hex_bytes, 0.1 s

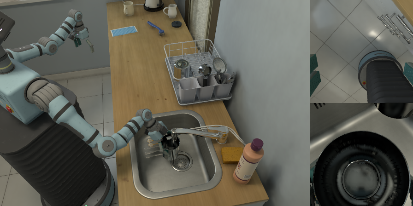R 36 1070 665, 55 79 -27, -43 0 -90, 90. L -490 916 1320, 0 100 0, 81 0 -58, 120. Camera 1189, -3 74 67, 100 5 0

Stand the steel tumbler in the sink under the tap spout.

7EC85E8737B37F683E512800800800800800800000
